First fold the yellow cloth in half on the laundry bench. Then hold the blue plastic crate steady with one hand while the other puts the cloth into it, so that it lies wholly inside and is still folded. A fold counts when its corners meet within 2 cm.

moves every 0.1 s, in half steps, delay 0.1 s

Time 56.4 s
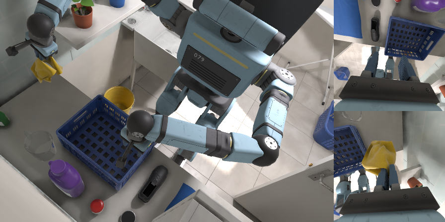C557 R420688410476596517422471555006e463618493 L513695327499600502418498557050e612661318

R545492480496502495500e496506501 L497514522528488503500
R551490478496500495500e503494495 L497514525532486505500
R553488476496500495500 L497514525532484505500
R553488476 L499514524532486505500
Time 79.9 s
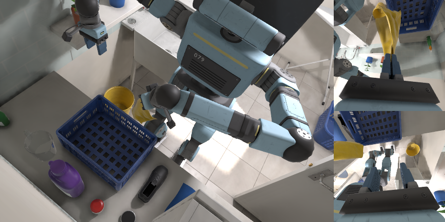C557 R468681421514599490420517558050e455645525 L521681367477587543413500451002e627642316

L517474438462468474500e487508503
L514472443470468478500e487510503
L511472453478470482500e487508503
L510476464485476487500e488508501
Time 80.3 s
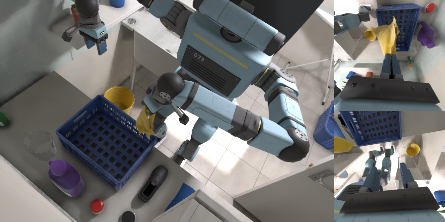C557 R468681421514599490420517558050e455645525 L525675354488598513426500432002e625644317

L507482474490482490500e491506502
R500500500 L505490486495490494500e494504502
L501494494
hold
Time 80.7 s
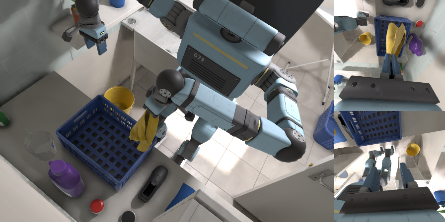C557 R468681421514599490420517558050e455646525 L526671349493600506435500424002e623645317

hold
hold
L501502502500498500500
hold
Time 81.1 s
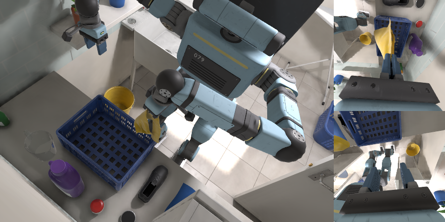C557 R468681421514599490420517558050e455645525 L526671349493600506435500424002e623645317

L500500500
hold
hold
hold
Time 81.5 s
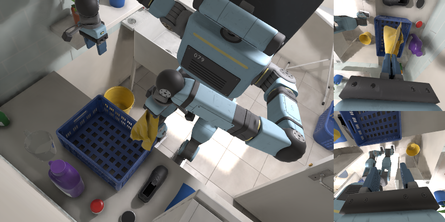C557 R468681421514599490420517558050e455645525 L526671349493600506435500424002e623645317

hold
hold
hold
hold
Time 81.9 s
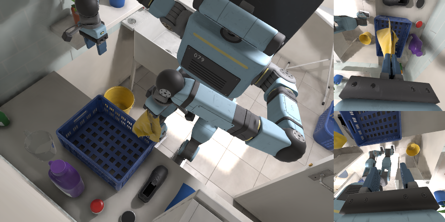C557 R468681421514599490420517558050e455645525 L526671349493600506435500424002e623645317

hold
hold
hold
hold
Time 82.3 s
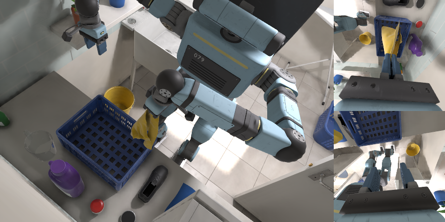C557 R468681421514599490420517558050e455646525 L526671349493600506435500424002e623645317

hold
hold
hold
hold
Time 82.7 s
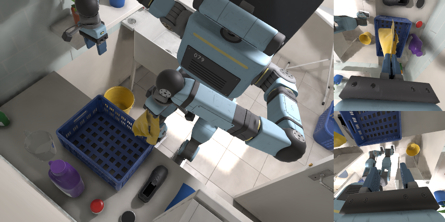C557 R468681421514599490420517558050e455646525 L526671349493600506435500424002e623645317

hold
hold
hold
hold
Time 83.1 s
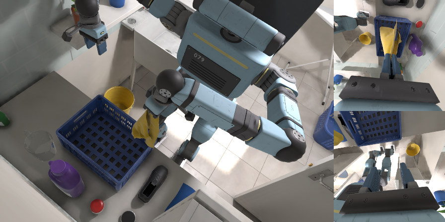C557 R468681421514599490420517558050e455646525 L526671349493600506435500424002e623645317

hold
hold
hold
hold
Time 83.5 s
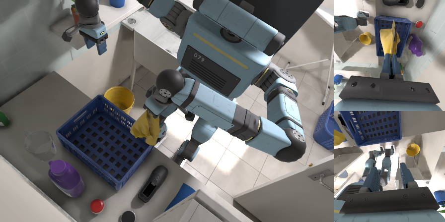C557 R468681421514599490420517558050e455646525 L526671349493600506435500424002e623645317

hold
hold
hold
hold
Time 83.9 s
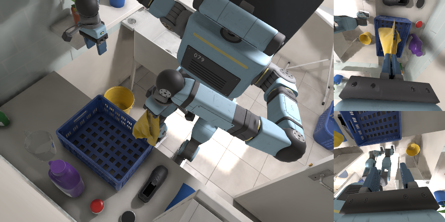C557 R468681421514599490420517558050e455646525 L526671349493600506435500424002e623645317

hold
hold
hold
hold
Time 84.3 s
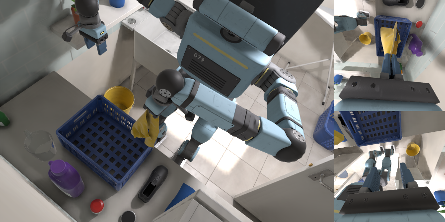C557 R468681421514599490420517558050e455646525 L526671349493600506435500424002e623645317

hold
hold
hold
hold
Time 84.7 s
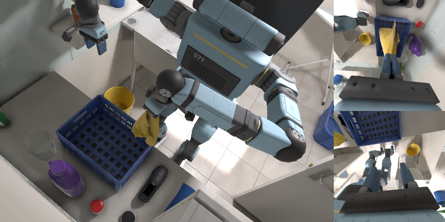C557 R468681421514599490420517558050e455646525 L526671349493600506435500424002e623645317

hold
hold
hold
hold
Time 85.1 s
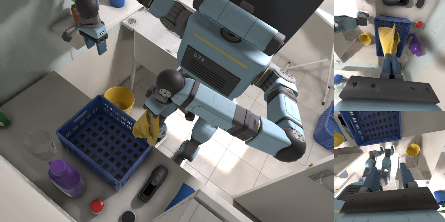C557 R468681421514599490420517558050e455646525 L526671349493600506435500424002e623645317

hold
R500500500499498498500
R500500503
R498500504499498498500
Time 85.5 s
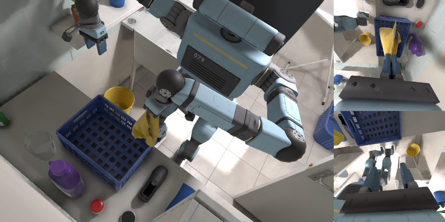C557 R468681421514598490420518557050e455646525 L526671349493600506435500424002e623645317

R499500506498498497500e505496509
R499498506498496497500e505494509
R501498507498496497500e505498509
R501500507496496495500e505502513 L500500500
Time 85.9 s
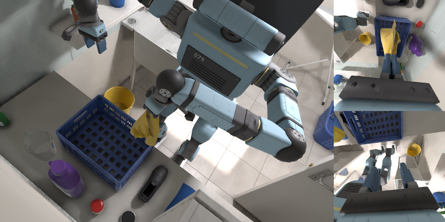C557 R468681422517598489419520555050e456646527 L526671349493600506435500424002e623645317

R499498508495494494500e507502515
R497498510494494492500e506502518
R500498510492494493500e508502519
R501498512491492492500e509504521
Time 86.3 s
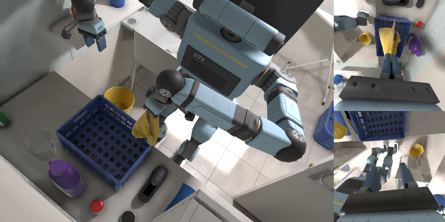C557 R468680424522596485418527551050e457646530 L526671349493600506435500424002e623645317

R501500512490492490500e509508524
R500498513490492490500e509508524
R500498513487490490500e510508523
R501498512485490491500e511508524
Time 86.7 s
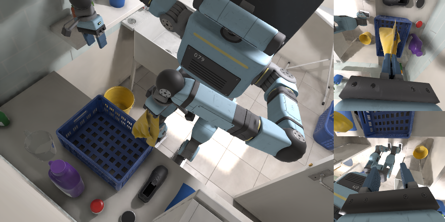C557 R468680427530593479417536542050e459647535 L526671349493600506435500424002e623645317

R503498510484490490500e510514525
R505498509483488488500e509516524
R503498508481488489500e509518524
R502496506479490489500e509520524
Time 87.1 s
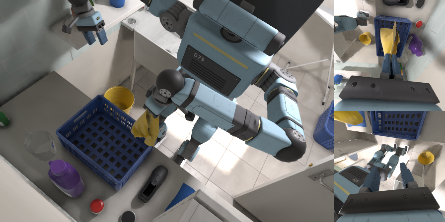C557 R469680429540587471418548530050e461650541 L526671349493600506435500424002e623645317

R505496506477490487500e509522524
R507496505476488489500e509522524
R507496502476488489500e506526521
R504496499473488488500e504528515
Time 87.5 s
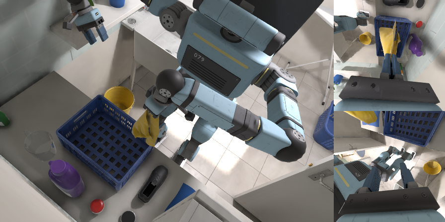C557 R470678430551576459421560513050e463655546 L526671349493600506435500424002e623645317

R505494496470488488500e504528515
R506492495469488489500e503530513
R508492494469490489500e501532512
R509492493469490489500
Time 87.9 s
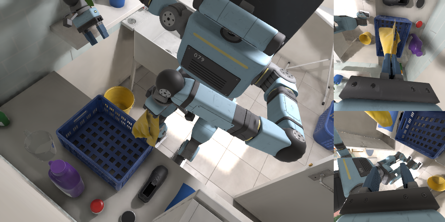C557 R471677429561560449426567491050e464662550 L526671349493600506435500424002e623645317

R509490488467490490500e498530504
R509490485468492492500e496536501
R509488483467492493500e494534499
R511486481465492492500e492528493
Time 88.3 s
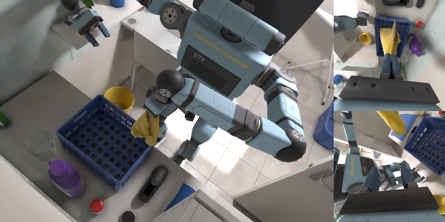C557 R473675427569541440433567469050e464669551 L526671349493600506435500424002e623645317

R510486480465492492500e491526492
R510486477467494493500e490524490
R511486476469496493500e487524487
R510484474469496493500
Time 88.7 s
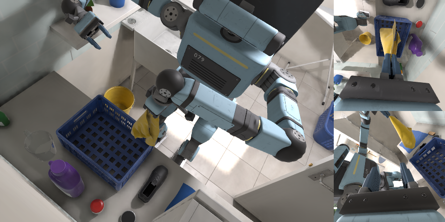C557 R476672422574521436439560448050e462675549 L526671349493600506435500424002e623645317

R510484474471498495500
R510486474472500497500e487518480
R512484473472500497500e487506480 Le498498501
R512484470475500497500e484502477
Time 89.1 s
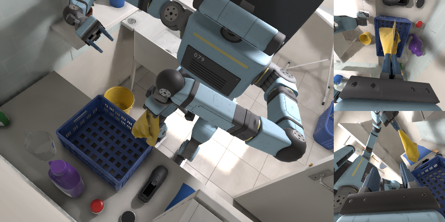C557 R478668416576504435442549435050e459681545 L526671349493600506435500424002e623645317

R514480466470500498500e482502471 Le498500501
R514482463473502498500e482502471
R513484465476502499500e485498471 Le498500501
R512488470480504500500e486494475
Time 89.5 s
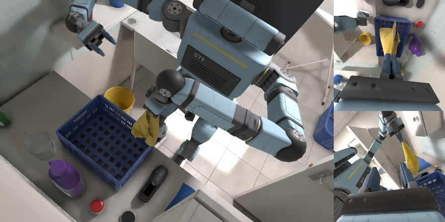C557 R481665409575490435442537427050e456682539 L526671349493600506435500424002e623644317

R511488471483504501500e489492476 Le500502500
R512490473484504502500e487490477
R512488473485506504500e490486477 Le498498501
R509492473488506504500e492484481
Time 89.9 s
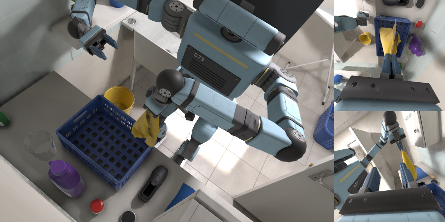C557 R484662403573482434439526425050e453680533 L526671349493600506435500424002e623644317

R509492475490506503500e491484479 Le501498502
R509494475491506505500e494478482
R508494478492508506500e495480484
R507496479492508506500e495482484 Le496508498
